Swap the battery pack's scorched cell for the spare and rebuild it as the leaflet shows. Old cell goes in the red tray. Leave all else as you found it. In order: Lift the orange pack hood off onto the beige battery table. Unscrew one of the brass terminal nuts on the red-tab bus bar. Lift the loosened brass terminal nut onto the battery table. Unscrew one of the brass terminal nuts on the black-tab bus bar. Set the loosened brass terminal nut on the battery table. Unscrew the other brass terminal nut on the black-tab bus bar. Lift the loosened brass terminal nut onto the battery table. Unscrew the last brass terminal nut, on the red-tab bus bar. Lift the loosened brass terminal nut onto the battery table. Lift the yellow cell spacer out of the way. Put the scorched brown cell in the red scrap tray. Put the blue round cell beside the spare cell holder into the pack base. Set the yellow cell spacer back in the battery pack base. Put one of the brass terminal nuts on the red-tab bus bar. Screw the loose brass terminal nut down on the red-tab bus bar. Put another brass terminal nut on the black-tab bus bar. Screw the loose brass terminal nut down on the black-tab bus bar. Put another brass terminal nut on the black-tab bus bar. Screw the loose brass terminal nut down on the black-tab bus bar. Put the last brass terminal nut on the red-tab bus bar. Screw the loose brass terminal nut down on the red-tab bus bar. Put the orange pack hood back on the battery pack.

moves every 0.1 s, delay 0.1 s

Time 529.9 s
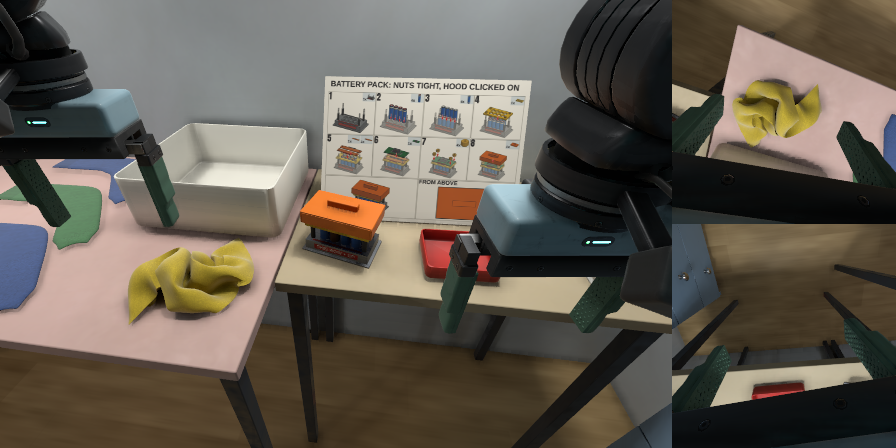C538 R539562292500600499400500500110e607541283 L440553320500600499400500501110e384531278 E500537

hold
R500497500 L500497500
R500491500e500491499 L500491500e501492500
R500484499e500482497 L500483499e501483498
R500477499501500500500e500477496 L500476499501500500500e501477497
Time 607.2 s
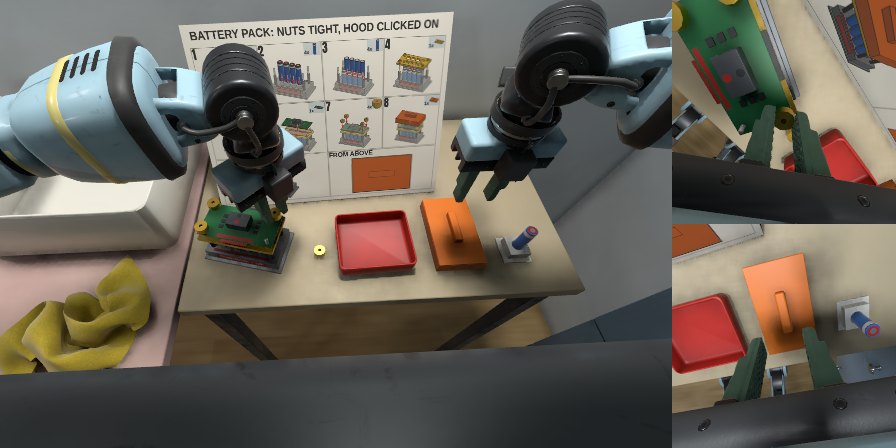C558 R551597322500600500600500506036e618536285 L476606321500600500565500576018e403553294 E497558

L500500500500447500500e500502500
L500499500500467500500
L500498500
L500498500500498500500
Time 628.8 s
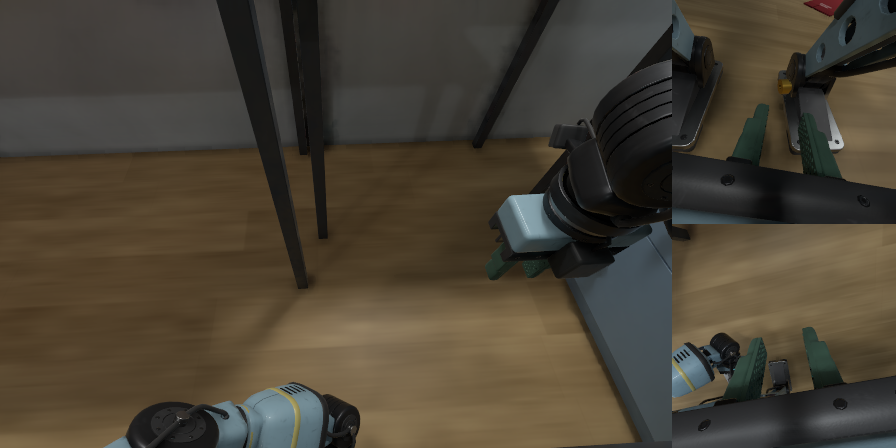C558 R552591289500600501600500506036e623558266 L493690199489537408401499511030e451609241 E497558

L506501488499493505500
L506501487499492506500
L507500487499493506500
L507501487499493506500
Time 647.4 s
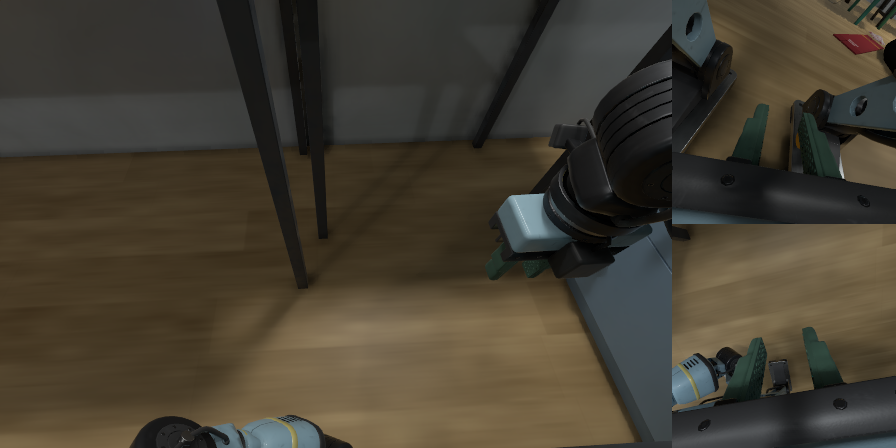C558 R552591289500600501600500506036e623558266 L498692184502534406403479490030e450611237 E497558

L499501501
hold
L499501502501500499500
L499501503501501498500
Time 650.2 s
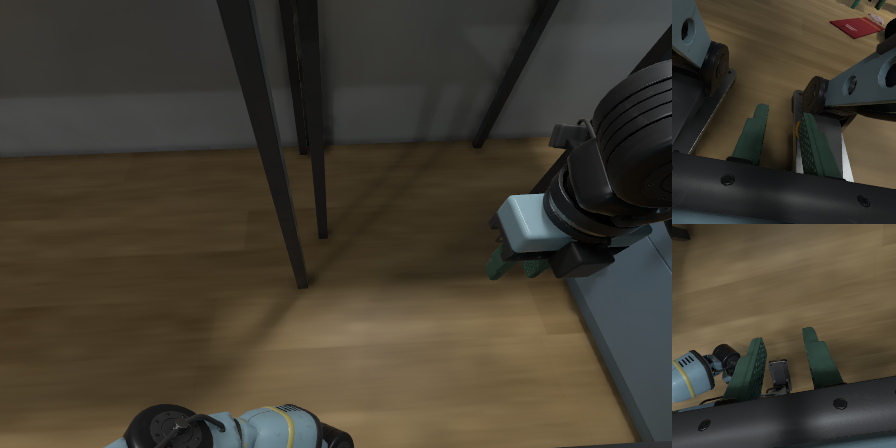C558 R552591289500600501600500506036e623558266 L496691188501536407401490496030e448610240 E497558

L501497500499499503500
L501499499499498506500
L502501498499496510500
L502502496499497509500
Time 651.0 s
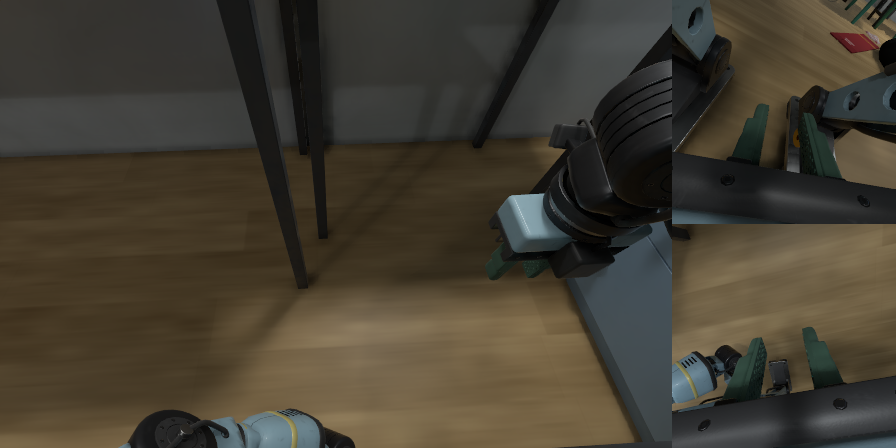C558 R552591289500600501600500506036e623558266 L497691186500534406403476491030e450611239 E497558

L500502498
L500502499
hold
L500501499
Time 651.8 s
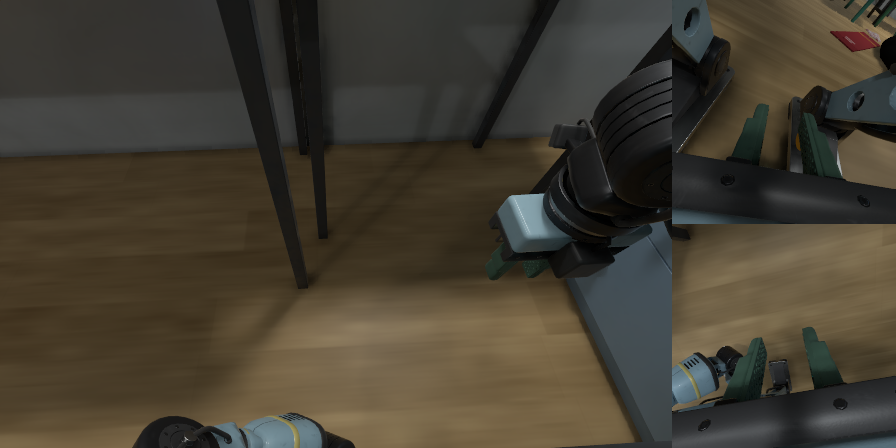C558 R552591289500600501600500506036e623558266 L497692185500534406403479492030e451611237 E497558

hold
hold
L500500499
hold
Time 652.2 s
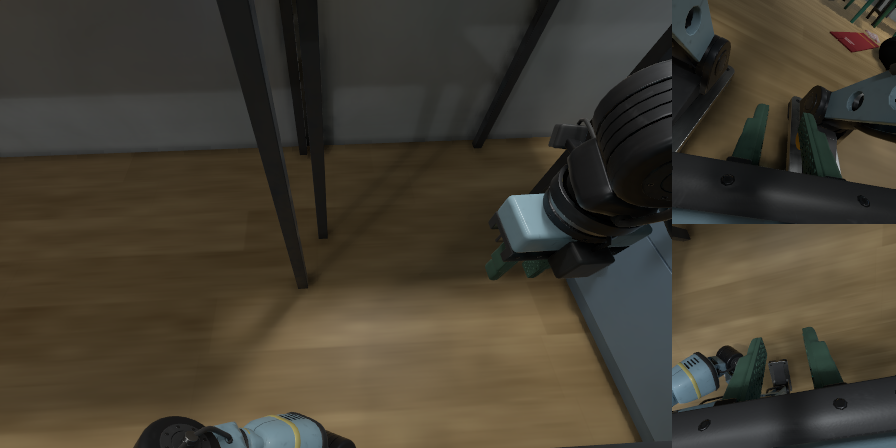C558 R552591289500600501600500506036e623558266 L497692185500534406403477492030e451611237 E497558

hold
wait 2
L500501500
hold
L500501500
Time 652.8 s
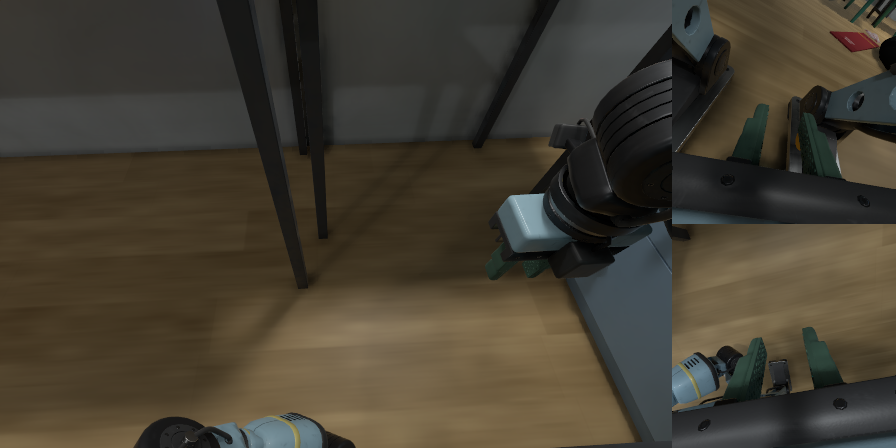C558 R552591289500600501600500506036e623558266 L497692185500534406403477492030e451611237 E497558

hold
L499501501501500499500
L499501502501501498500
L499501503
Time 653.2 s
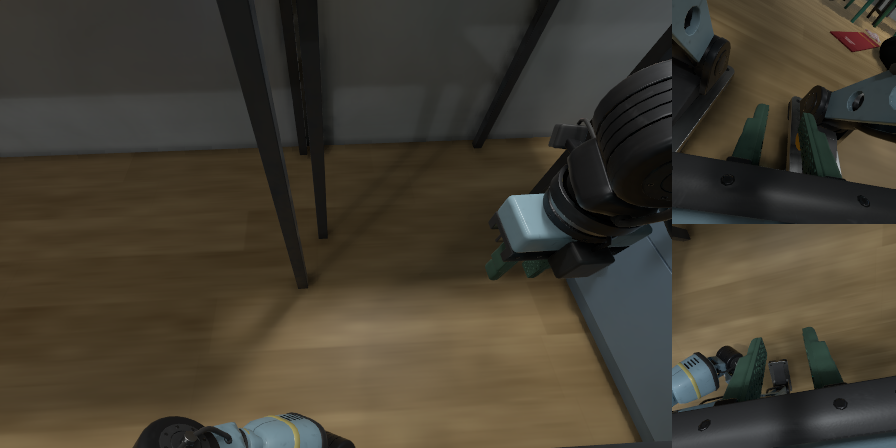C558 R552591289500600501600500506036e623558266 L497692185500534406403478492030e451611237 E497558

L499501503501501499500
L498501504501501498500
L498501504501501498500
L498502504501501498500
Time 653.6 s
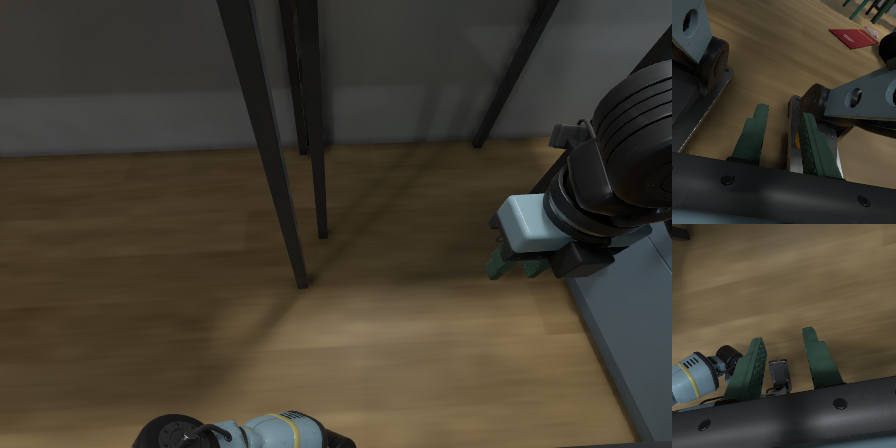C558 R552591289500600501600500506036e623558266 L497692186499534406402480493030e451611238 E497558

L499502504501501498500
L499502504501501498500
L499501504502501498500
L499501504502501498500
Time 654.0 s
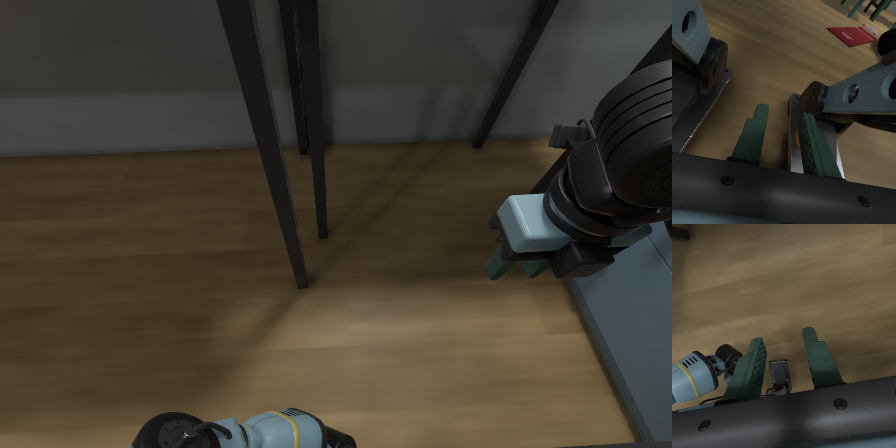C558 R552591289500600501600500506036e623558266 L497692187499534406402482495030e451611238 E497558

L498502504501501498500
L498502503501501498500
L499501502501501498500
L499501502501501498500
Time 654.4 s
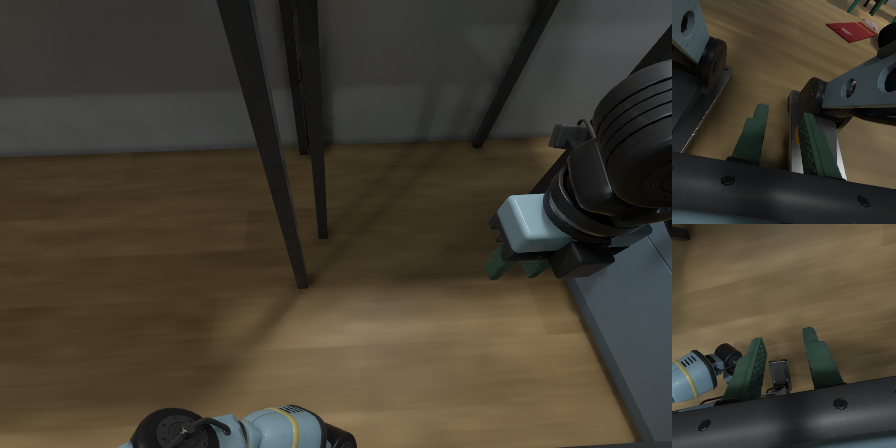C558 R552591289500600501600500506036e623558266 L496691188498535406401484496030e450610239 E497558

L499501503501501498500
L499502504501501498500
L498502504501501498500
L498502503
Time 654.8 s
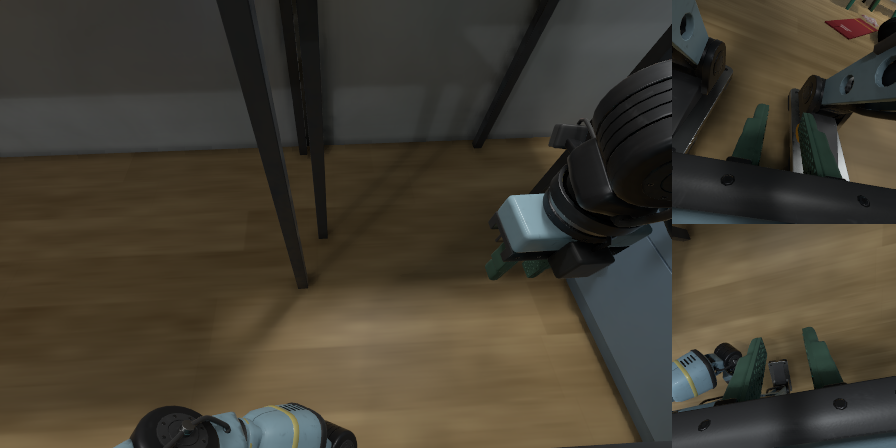C558 R552591289500600501600500506036e623558266 L496691189498535406401487498030e450610240 E497558

L498502503501501498500
L498502503
L498502503502501498500
L499501503502501498500
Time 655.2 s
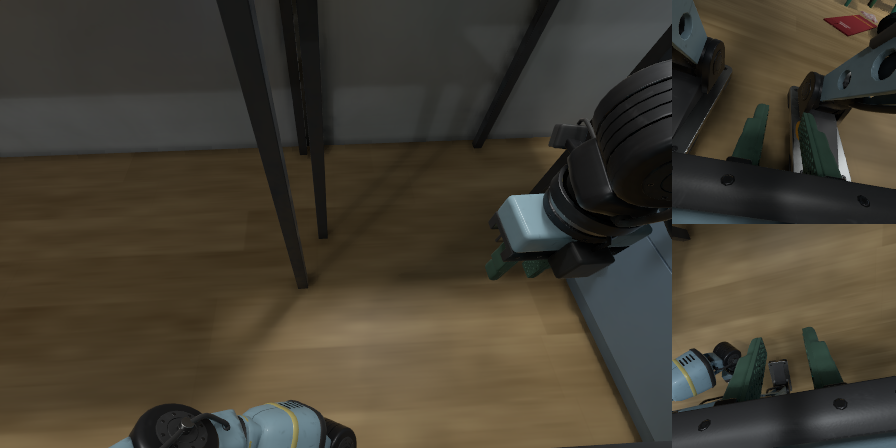C558 R552591289500600501600500506036e623558266 L495691190497536407401489499030e450610240 E497558

L499501503501501498500
hold
L500501501500500499500
hold
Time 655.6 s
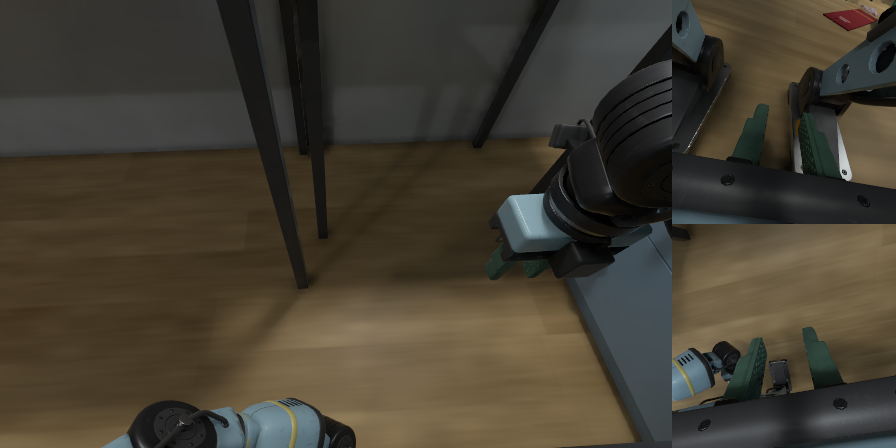C558 R552591289500600501600500506036e623558266 L495692191497537407400491500030e449610241 E497558

hold
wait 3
L500499501
L500497501500500501500
L500496500500499503500
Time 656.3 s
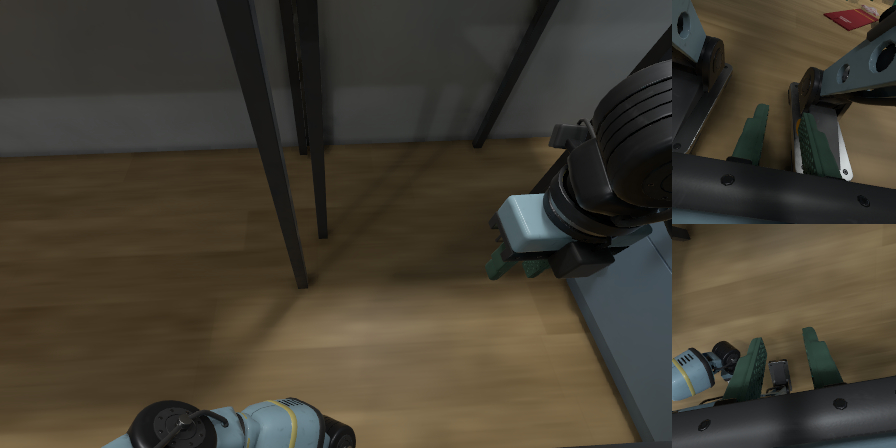C558 R552591289500600501600500506036e623558266 L495691191497537407400492500030e449610241 E497558

L501498498499496507500
L501500497498494511500
L502500495498495510500
L502501495499497506500
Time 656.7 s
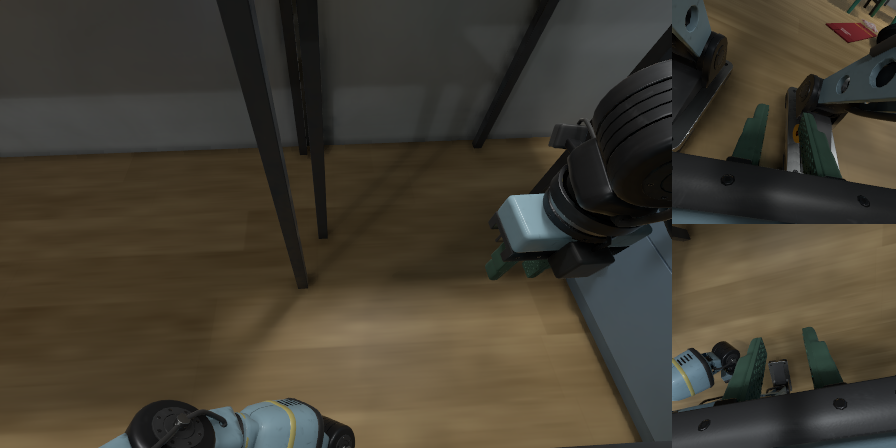C558 R552591289500600501600500506036e623558266 L495691191498535406402480494030e449610241 E497558

L501501495
L500501496500500501500
L500502496
L500502497
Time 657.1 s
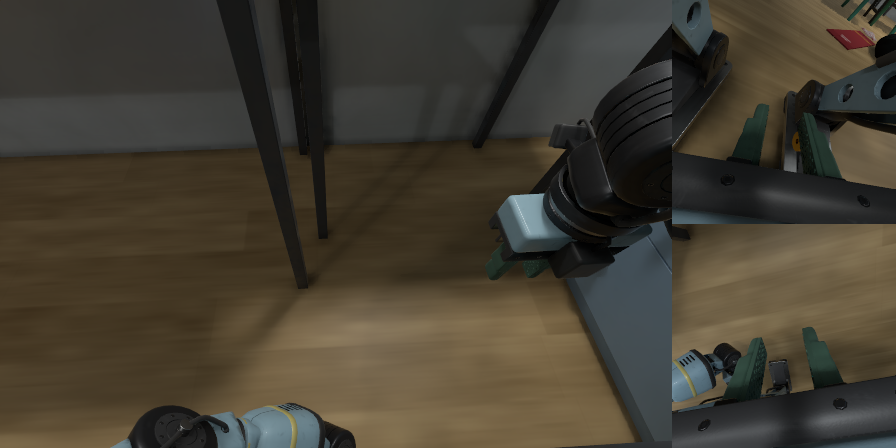C558 R552591289500600501600500506036e623558266 L496691189498535406403476493030e450610240 E497558

L500501498
L500502499
L500502499
L500501499
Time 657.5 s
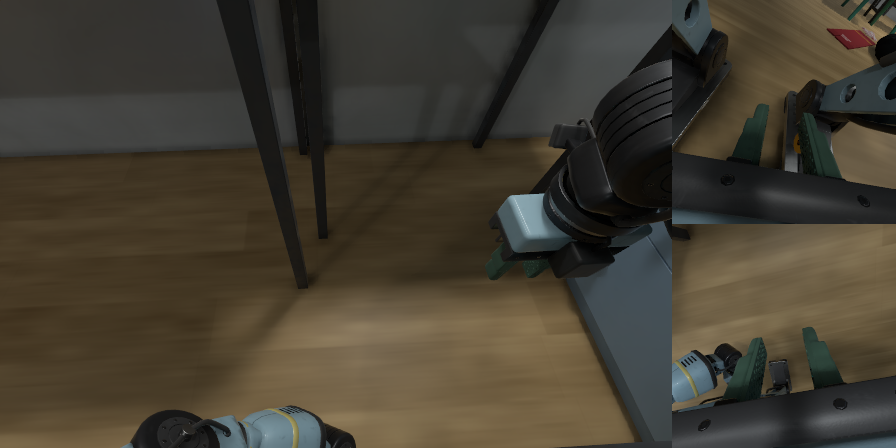C558 R552591289500600501600500506036e623558266 L496692188498535406403476493030e450610239 E497558

L500501500500500498500
L500502500501501496500
L500502500501502496500
L500501499501502495500
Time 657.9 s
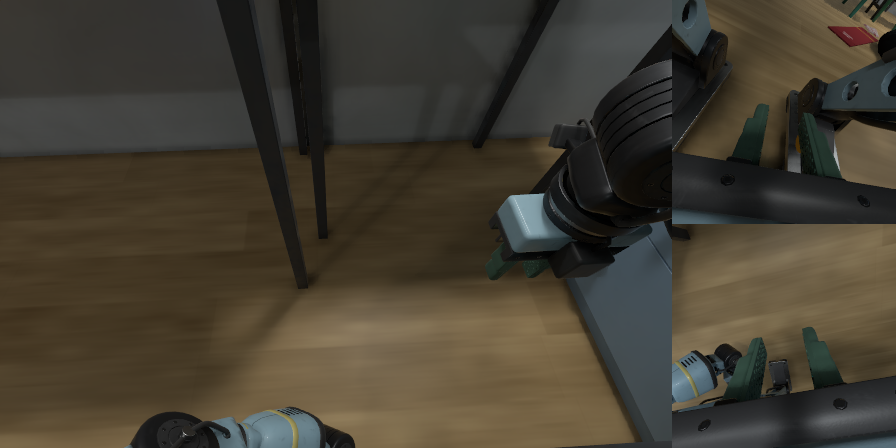C558 R552591289500600501600500506036e623558266 L496692187499535406402480494030e450611238 E497558

L499501500501501496500
L500500501500500502500
hold
hold
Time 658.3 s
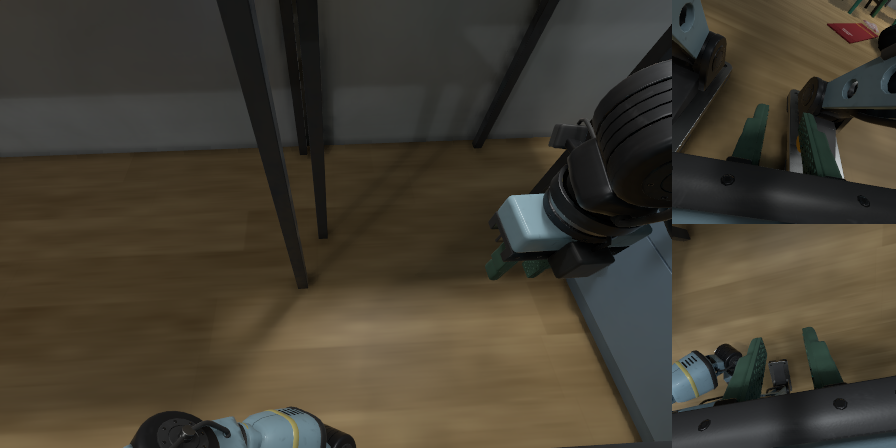C558 R552591289500600501600500506036e623558266 L496692187498535406402481495030e450611238 E497558

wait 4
L500501500
L500502500
hold
L499502501500500499500
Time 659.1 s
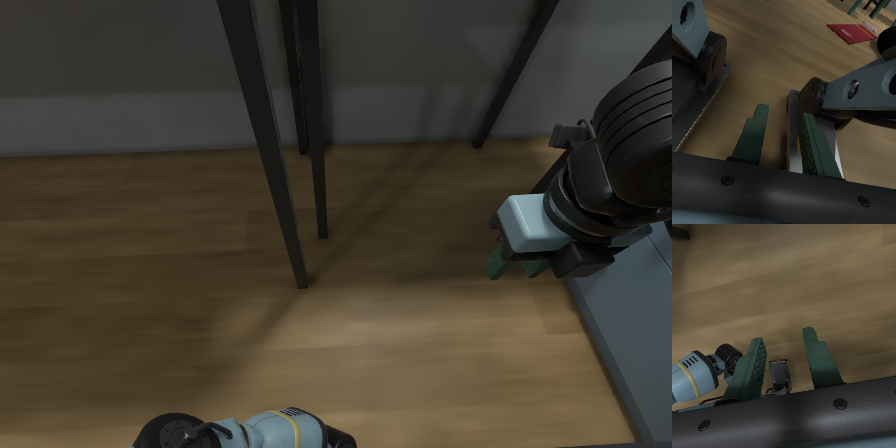C558 R552591289500600501600500506036e623558266 L496692187498535406402480495030e451611238 E497558

L499501501
L499501502501500499500
L499501503501500498500
L499501503501501498500
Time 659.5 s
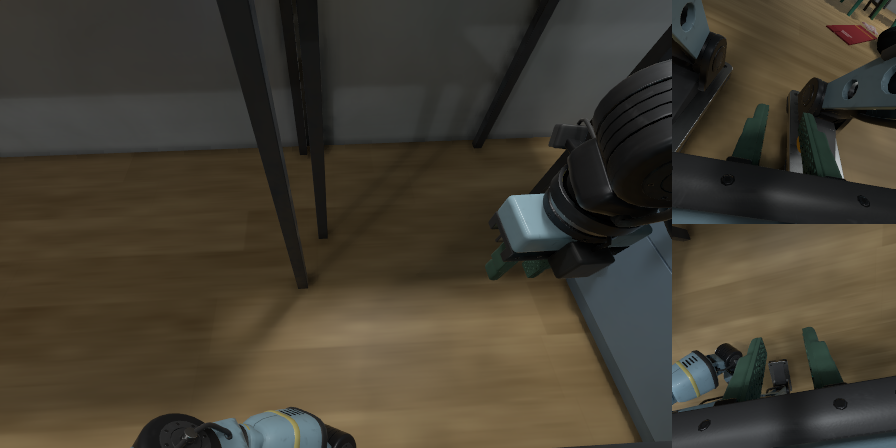C558 R552591289500600501600500506036e623558266 L496692187498535406402481495030e451611238 E497558

L498501504
L498501504501501499500
L498502504501500498500
L499502503501500498500
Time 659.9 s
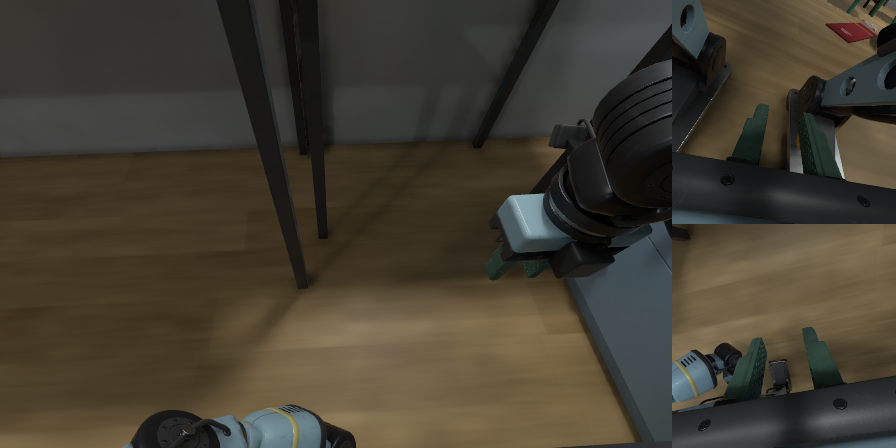C558 R552591289500600501600500506036e623558266 L496692189498535406402483496030e451610239 E497558

L498502503501501498500
L498501503
L498501504
L498502504501500498500
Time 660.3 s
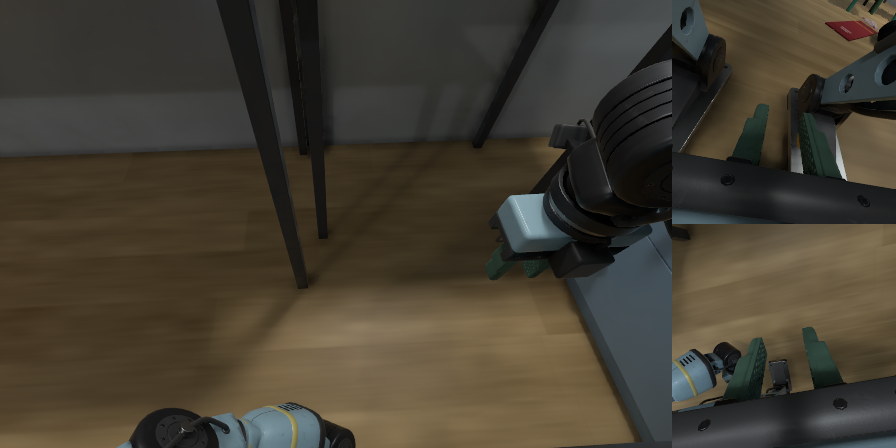C558 R552591289500600501600500506036e623558266 L495692189498535406401485497030e450610239 E497558

L498502503
L498502503502501498500
L498502503
L499502503502501498500
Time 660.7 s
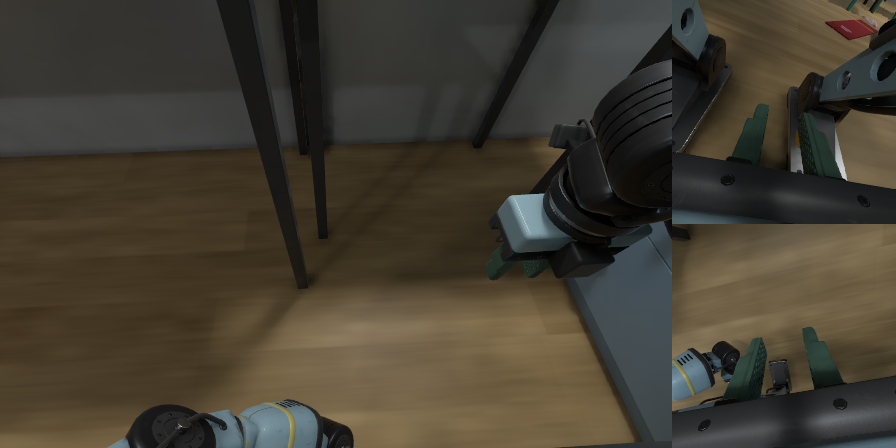C558 R552591289500600501600500506036e623558266 L495691191498535406401487497030e449610240 E497558

L499501504
L498502505501501498500
L498502504
L498502504502501498500
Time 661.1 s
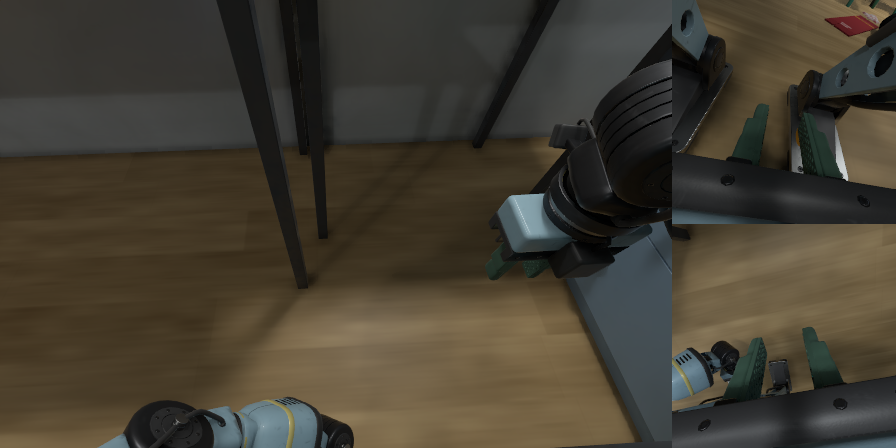C558 R552591289500600501600500506036e623558266 L495691192498536407401489498030e449610241 E497558

L498503504
L498503503
L498503503501500498500
L498502503
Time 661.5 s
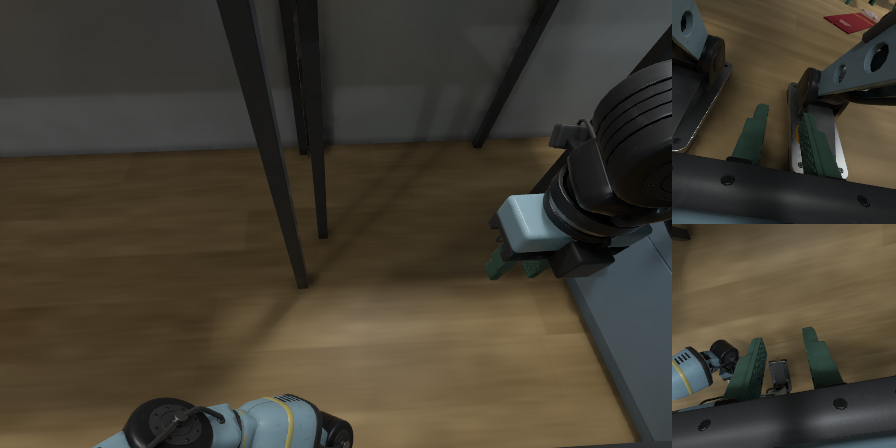C558 R552591289500600501600500506036e623558266 L494691193498536407401490499030e448610242 E497558

L498502502502501498500
L499501501501501498500
L498502501
L499501501501500499500
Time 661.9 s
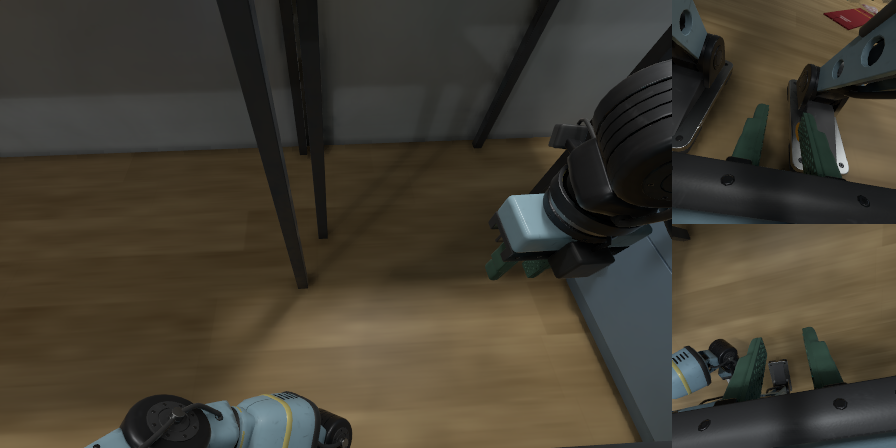C558 R552591289500600501600500506036e623558266 L494691194498537407400492499030e447609243 E497558

L500501500501500499500
hold
hold
L499500501
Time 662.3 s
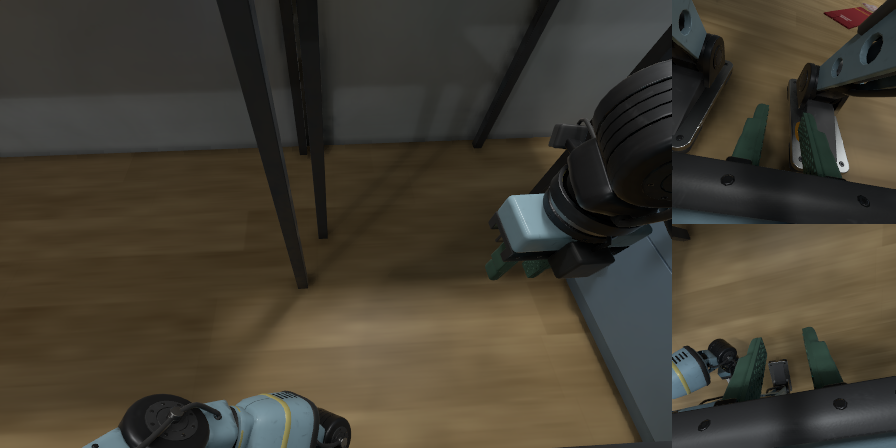C558 R552591289500600501600500506036e623558266 L494691194498537407400493499030e447609243 E497558

L499499502
L499498503
L499497505
L498498507
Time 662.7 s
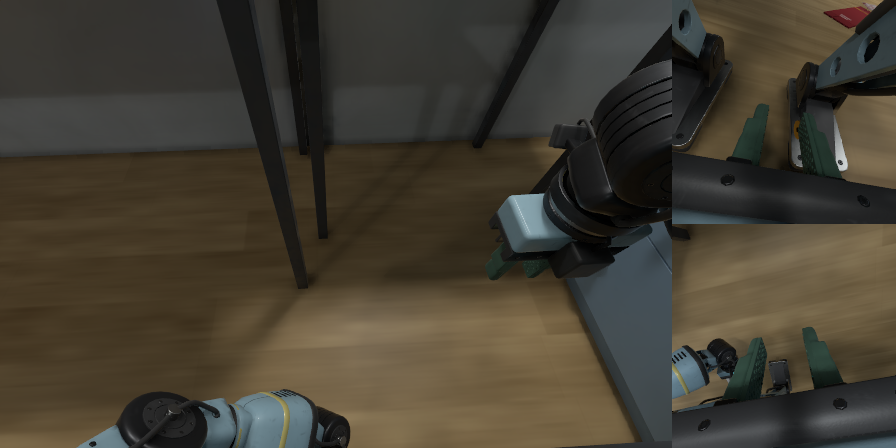C558 R552591289500600501600500506036e623558266 L493691195498538407400493499030e446609244 E497558

L496500507500499499500
L493501505501498498500
L491501504502498497500
L491501504502497497500
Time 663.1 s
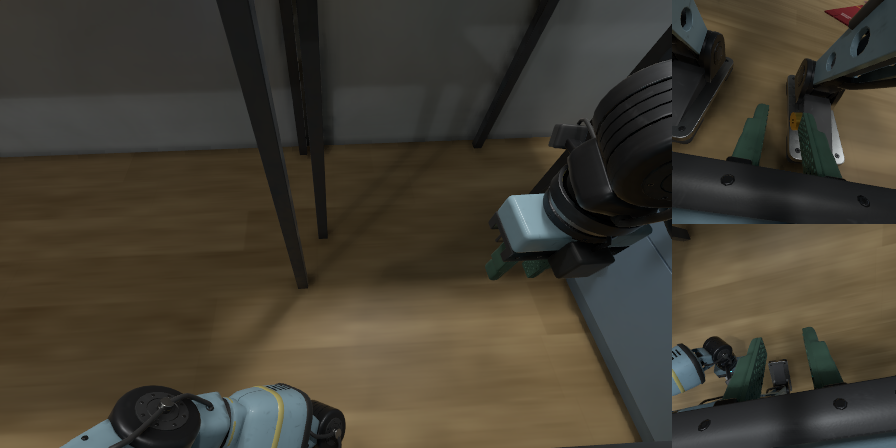C558 R552591289500600501600500506036e623558266 L491690198500538408400495498030e443608245 E497558

L491502503501497497500
L492502502501497497500
L494501501501498498500
L497500501
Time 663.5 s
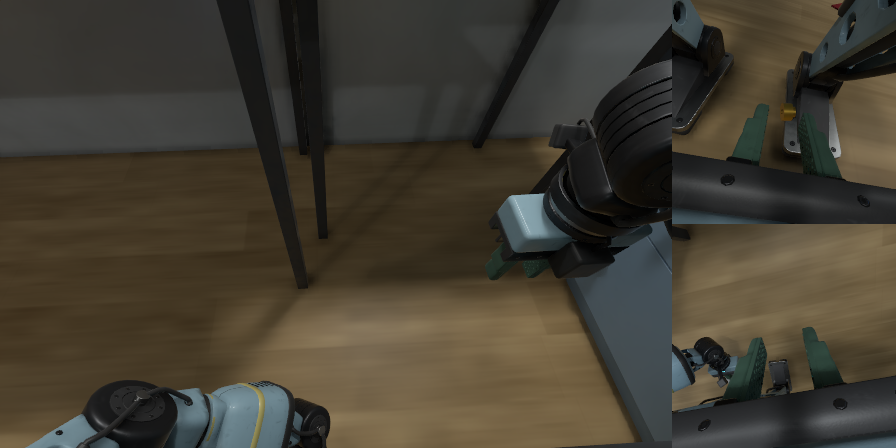C558 R552591289500600501600500506036e623558266 L488691199506540409400500494030e436608247 E497558

hold
hold
L500501498500499500500
L500502496501499500500
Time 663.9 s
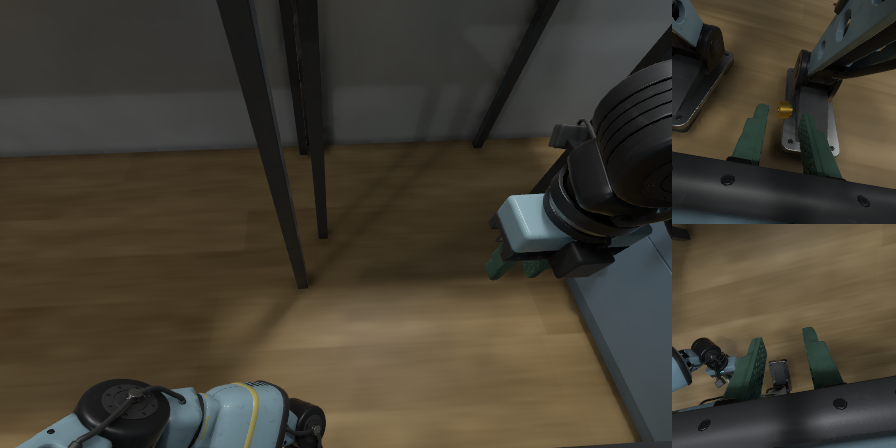C558 R552591289500600501600500506036e623558266 L487691199507541409400500493030e435608247 E497558

L500503493501499500500
L501504492501499500500
L500504491
L500503492
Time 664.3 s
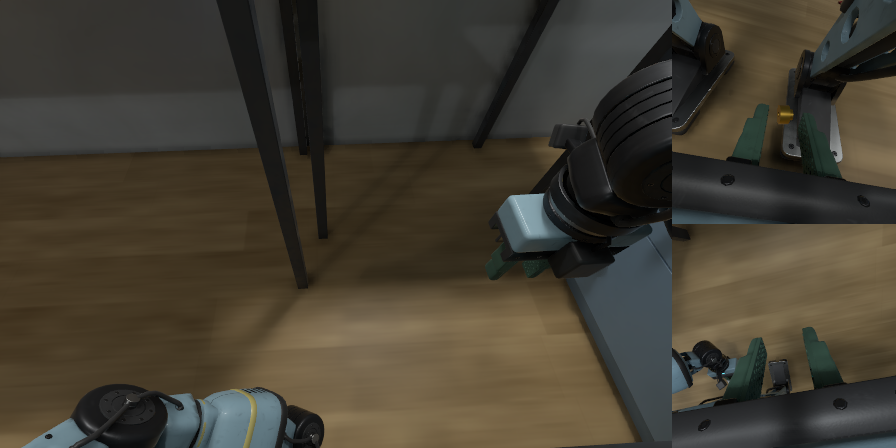C558 R552591289500600501600500506036e623558266 L487693196508542410400501491030e434609246 E497558

L500502493
L501501494
L500501494
L500501495
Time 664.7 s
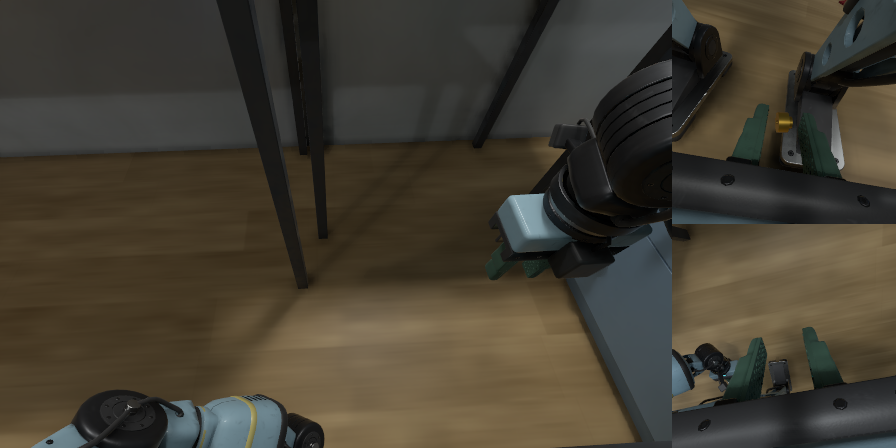C558 R552591289500600501600500506036e623558266 L487693193508542410400501491030e434609244 E497558

hold
hold
L500500500500500500477
hold
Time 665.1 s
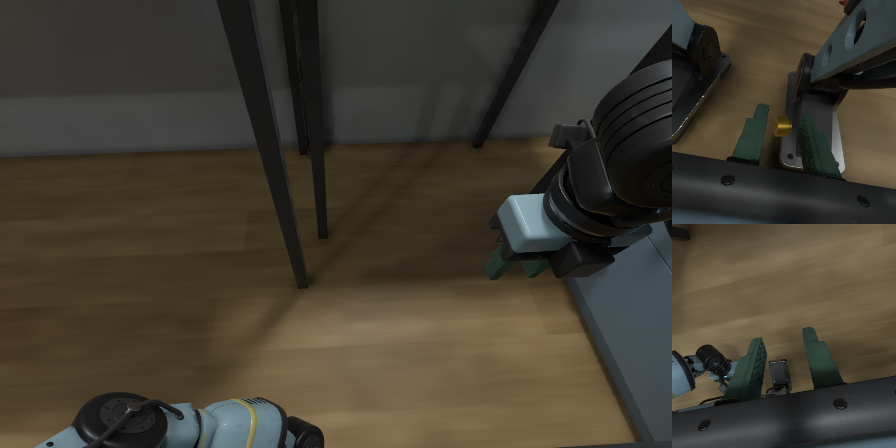C558 R552591289500600501600500506036e623558266 L487694192508542410400501491028e434610244 E497558

hold
hold
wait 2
L500499503
L500498506
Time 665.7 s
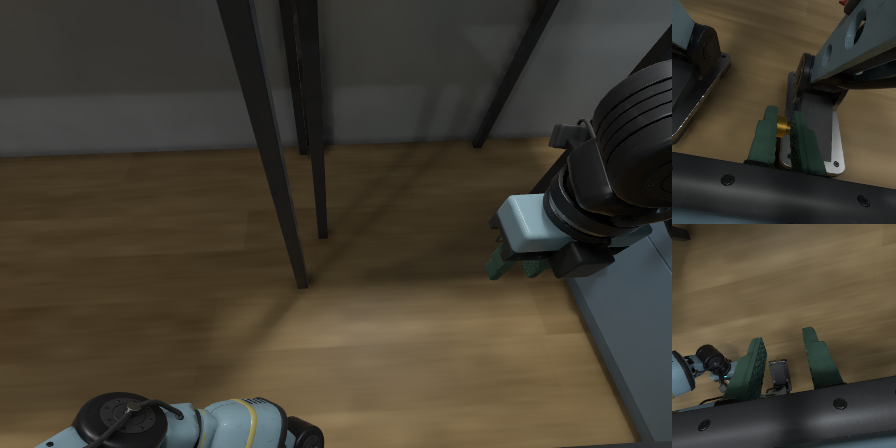C558 R552591289500600501600500506036e623558266 L487694192508542410400501491014e434610244 E497558

L500496509
L500495512
L500493517502500500500
L501491522503500500500
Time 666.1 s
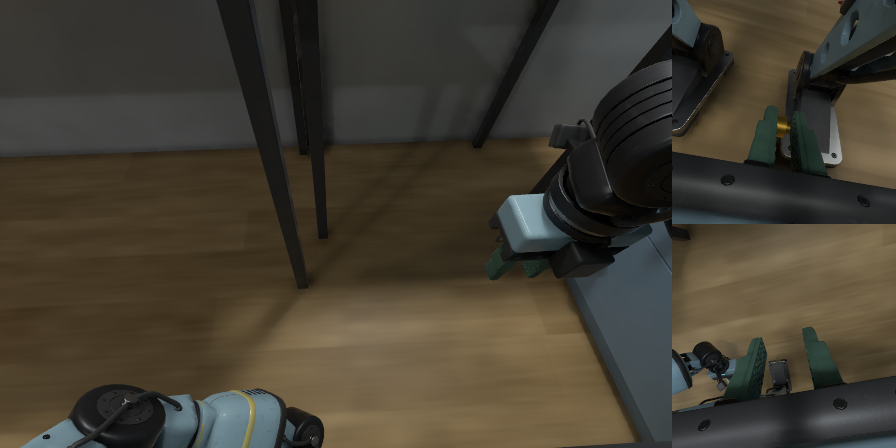C558 R552591289500600501600500506036e623558266 L487692197508543410400500491014e433609246 E497558

L501490527503499500500
L502489530504499501500
L502488531504500501500
L502488531505501500500e498485521
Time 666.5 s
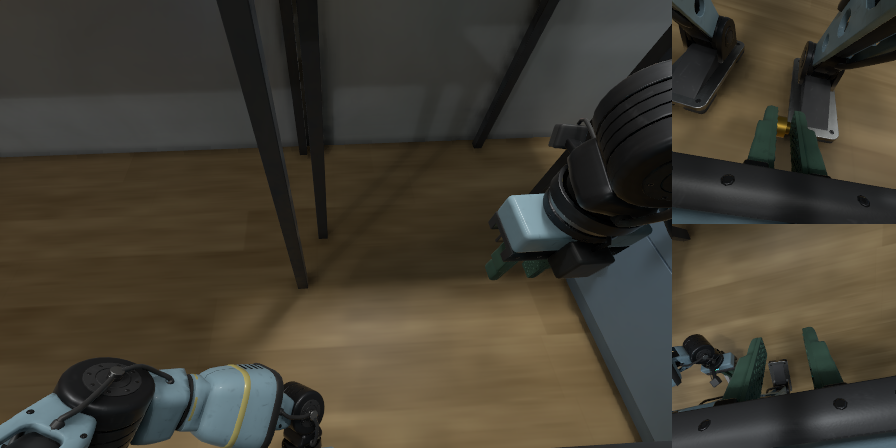C558 R552591289500600501600500506036e623558266 L488687209509548413400500490014e430604253 E497558

L501487531507501500500
L501485532509501500500
L500482535514503498500
L500479537519505497500
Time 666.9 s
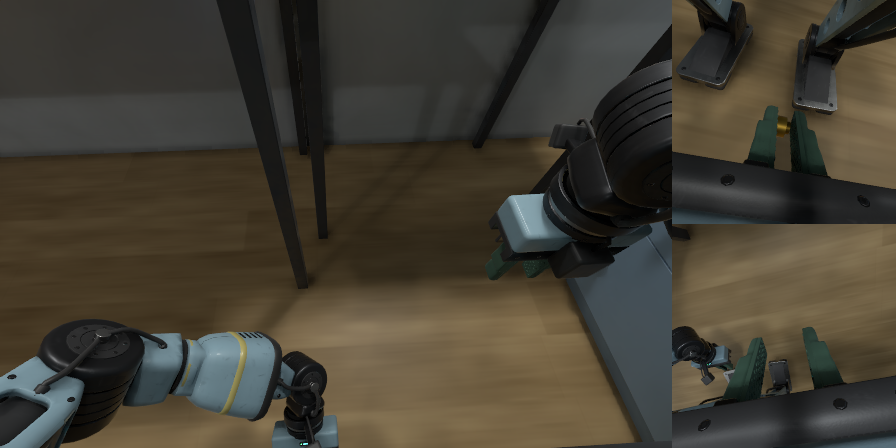C558 R552591289500600501600500506036e623558266 L488681223507559419400502492014e428597262 E497558

L500477538521505497500
L499476538521505497500
L499474536520506497500
L499471535520507497500e496462524
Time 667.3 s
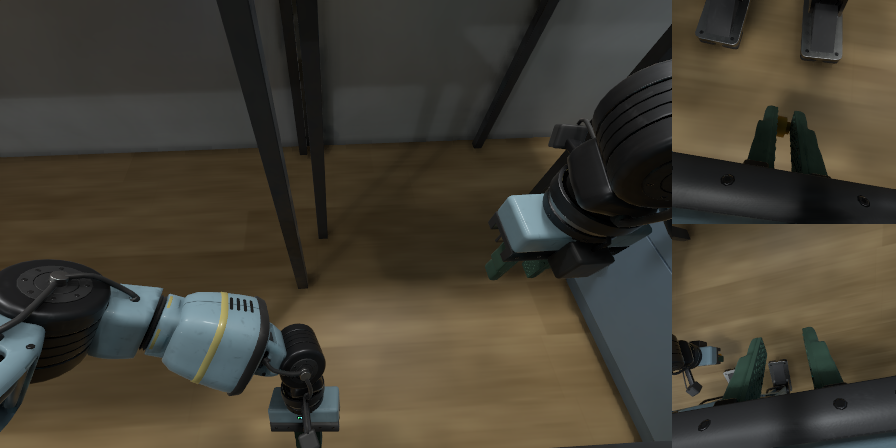C558 R552591289500600501600500506036e623558266 L488671240505581441400508502014e423583274 E497558

L499466531518508497500e497460522
L499461527515508498500
L499459524514508498500
L499458524515509498500
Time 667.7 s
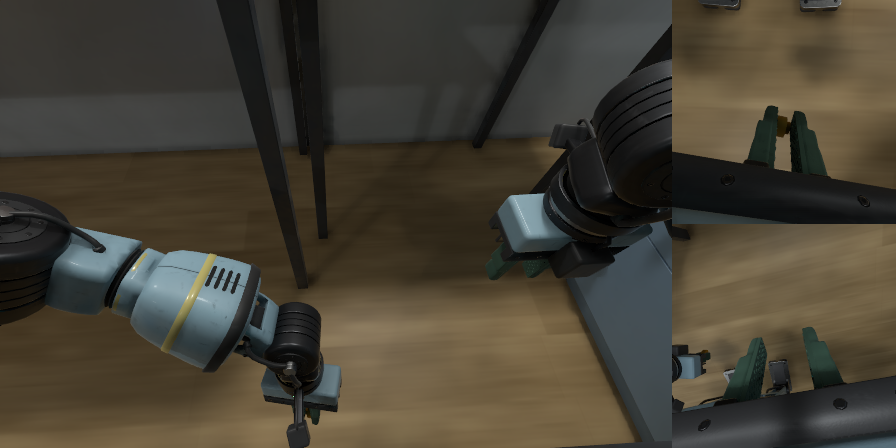C558 R552591289500600501600500506036e623558266 L488656253504593463402510516014e420566283 E497558

L499458525515509499500
L498458525514509500500
L498458525514510501500e502459508
L499457524514510501500
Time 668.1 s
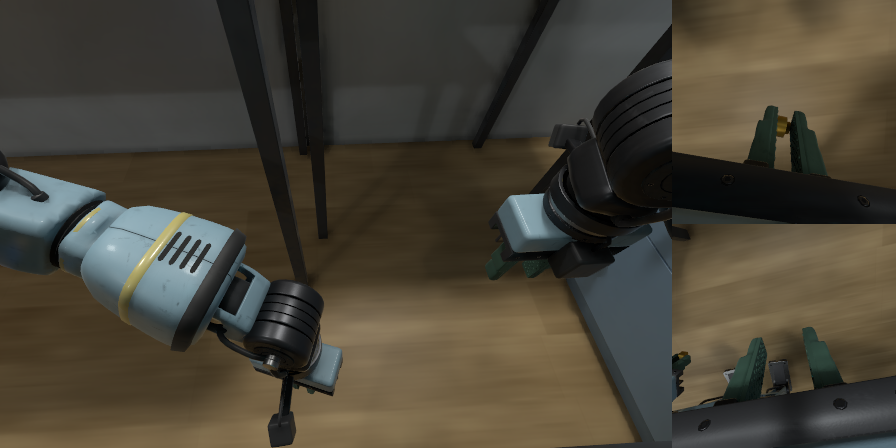C558 R552591289500600501600500506036e623558266 L487637264502599484405507531014e418550288 E497558

L500456521511509500500
L502456517508509500500
L503455513504509500500
L504454510501508501500e498465498
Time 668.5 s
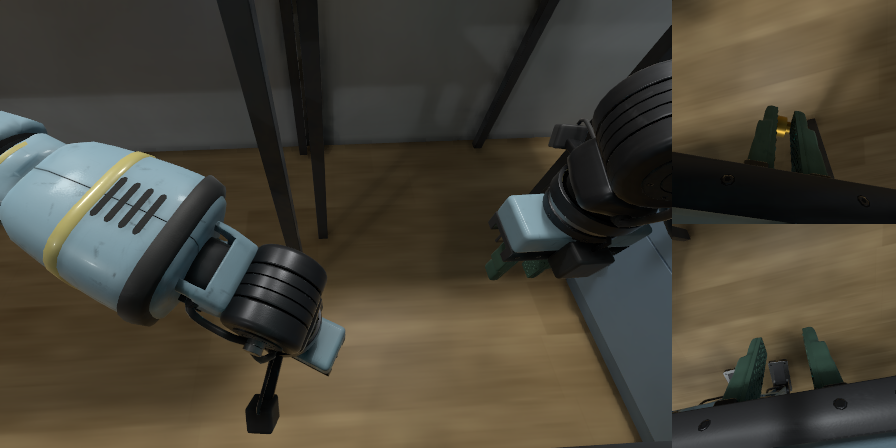C558 R552591289500600501600500506036e623558266 L488618272501600500411501545014e418533289 E497558

Re500501500 L505453509500508500500e498466496
Re500501500 L506453508500509500500e498470495
L505454508500509500500e496474494
L505455508500508501500e497481495
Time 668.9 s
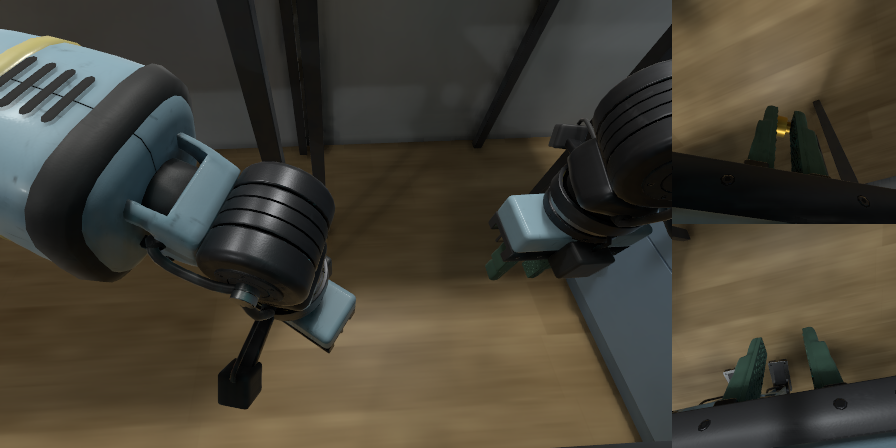C558 R552591289500600501600500506036e623558266 L490597276501600500417501556014e417519288 E497558

L504464507500506500500e497494497
L502474505500505500500e496498498
L501487503e500498499
L501496501e501499500
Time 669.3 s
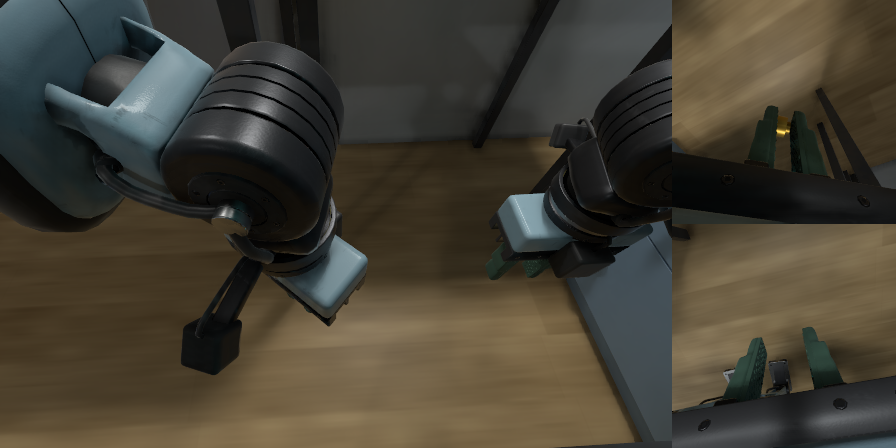C558 R552591289500600501600500506036e623558266 L491582279501600500423500564014e415513286 E497558

hold
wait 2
R500499500 L500499500
R500496500e499499500 L500496500e499506501
R500492500e498498500 L500492500e498508502
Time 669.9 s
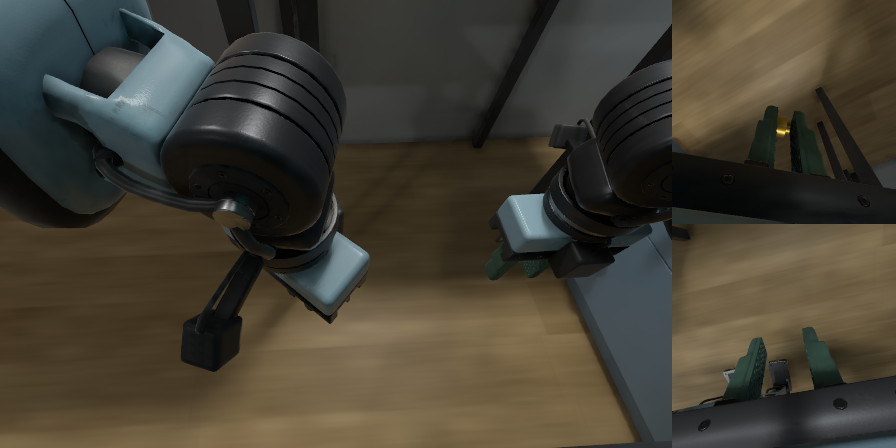C558 R552591289500600501600500506036e623558266 L491582279501600500423500564014e415513286 E497558

R500489500e498496500 L500490500e498504501
R500486499e497493500 L500486500e499499499
R500483499e497489499 L500482500e499495498
R500479500e497485499 L500479500e499491497
